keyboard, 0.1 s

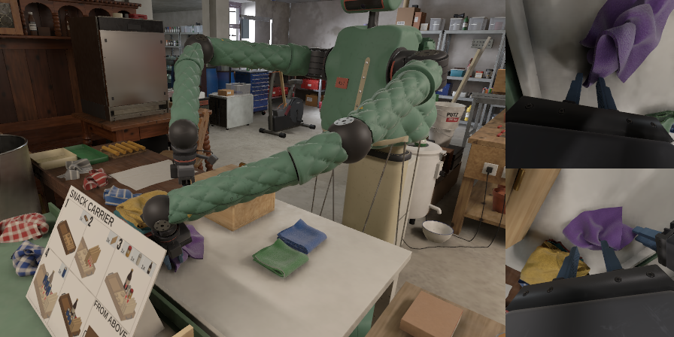R -195 458 957, 0 100 0, 22 0 -97, 41. L -211 583 806, 1 93 36, 80 -23 56, 26. Camera 616, 1 35 94, 100 -2 0

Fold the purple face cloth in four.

L> d1 f1
